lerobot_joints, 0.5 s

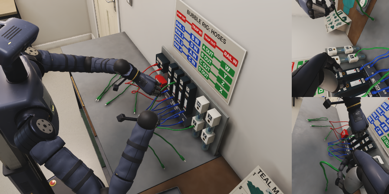R joints 41 46 -19 114 80 -93 -17, 481 -218 275, 0 0 -100, 50 87 0, 0, tips 17 37 107, 19 52 109, 7 45 63, -10 43 56, -22 42 51. L joints 58 17 -54 104 31 -70 -28, 611 -22 286, 72 15 -68, -21 98 0, 11, tips 15 -28 124, 15 -66 125, 6 -43 74, -10 -40 66, -21 -39 59. Torso joints 790. Base. Camera 230 -844 1157, 26 66 -71, 93 -36 0
{"right_j1.pos": 41.0, "right_j2.pos": 46.0, "right_j3.pos": -19.0, "right_j4.pos": 113.6, "right_j5.pos": 80.1, "right_j6.pos": -93.0, "right_j7.pos": -16.6, "right_grip.pos": 0, "right_thumb_x.pos": 17.4, "right_thumb_y.pos": 37.0, "right_thumb_z.pos": 107.1, "right_index_x.pos": 19.0, "right_index_y.pos": 52.3, "right_index_z.pos": 108.6, "right_middle_x.pos": 6.6, "right_middle_y.pos": 44.8, "right_middle_z.pos": 62.7, "right_ring_x.pos": -10.0, "right_ring_y.pos": 42.8, "right_ring_z.pos": 56.0, "right_little_x.pos": -21.9, "right_little_y.pos": 41.7, "right_little_z.pos": 50.8, "left_j1.pos": 57.8, "left_j2.pos": 17.1, "left_j3.pos": -54.3, "left_j4.pos": 103.8, "left_j5.pos": 30.8, "left_j6.pos": -70.2, "left_j7.pos": -27.8, "left_grip.pos": 12, "left_thumb_x.pos": 15.1, "left_thumb_y.pos": -28.0, "left_thumb_z.pos": 124.4, "left_index_x.pos": 14.8, "left_index_y.pos": -65.8, "left_index_z.pos": 125.3, "left_middle_x.pos": 6.4, "left_middle_y.pos": -43.1, "left_middle_z.pos": 74.2, "left_ring_x.pos": -9.8, "left_ring_y.pos": -40.4, "left_ring_z.pos": 66.0, "left_little_x.pos": -21.0, "left_little_y.pos": -39.4, "left_little_z.pos": 59.1, "t1.pos": 789.8, "forward.pos": 0.0, "left.pos": 0.0, "turn_left.pos": 0.0}

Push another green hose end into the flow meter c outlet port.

{"right_j1.pos": 39.1, "right_j2.pos": 47.0, "right_j3.pos": -18.4, "right_j4.pos": 113.0, "right_j5.pos": 89.6, "right_j6.pos": -96.2, "right_j7.pos": -32.2, "right_grip.pos": 0, "right_thumb_x.pos": 18.2, "right_thumb_y.pos": 46.0, "right_thumb_z.pos": 102.0, "right_index_x.pos": 21.0, "right_index_y.pos": 43.5, "right_index_z.pos": 103.2, "right_middle_x.pos": 6.5, "right_middle_y.pos": 44.0, "right_middle_z.pos": 63.3, "right_ring_x.pos": -9.9, "right_ring_y.pos": 42.5, "right_ring_z.pos": 55.9, "right_little_x.pos": -21.2, "right_little_y.pos": 40.8, "right_little_z.pos": 51.6, "left_j1.pos": 57.8, "left_j2.pos": 17.1, "left_j3.pos": -54.3, "left_j4.pos": 103.8, "left_j5.pos": 30.8, "left_j6.pos": -70.2, "left_j7.pos": -27.8, "left_grip.pos": 12, "left_thumb_x.pos": 15.1, "left_thumb_y.pos": -27.8, "left_thumb_z.pos": 124.6, "left_index_x.pos": 14.5, "left_index_y.pos": -65.9, "left_index_z.pos": 125.4, "left_middle_x.pos": 6.4, "left_middle_y.pos": -43.6, "left_middle_z.pos": 73.5, "left_ring_x.pos": -9.8, "left_ring_y.pos": -40.4, "left_ring_z.pos": 65.7, "left_little_x.pos": -21.5, "left_little_y.pos": -39.5, "left_little_z.pos": 58.3, "t1.pos": 789.8, "forward.pos": -0.1, "left.pos": 0.0, "turn_left.pos": 0.0}
